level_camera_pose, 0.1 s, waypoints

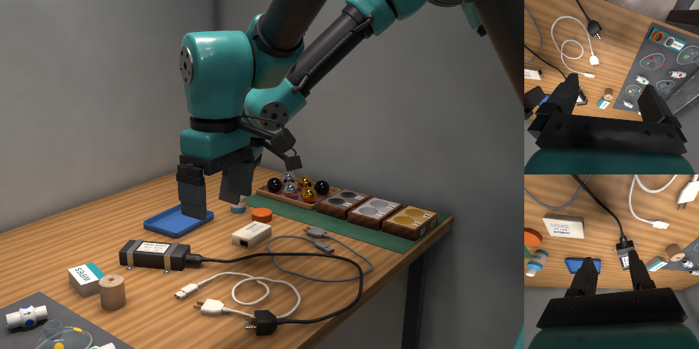R -52 389 1004, -22 97 5, -27 -1 -96, 50. L -64 302 754, 0 100 0, -56 0 -83, 94. Camera 545, 0 34 94, 100 0 0
R487597501478597505473499404050 L484575438500600500444500417094

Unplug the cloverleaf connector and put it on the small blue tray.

R471618497473596505481499402050
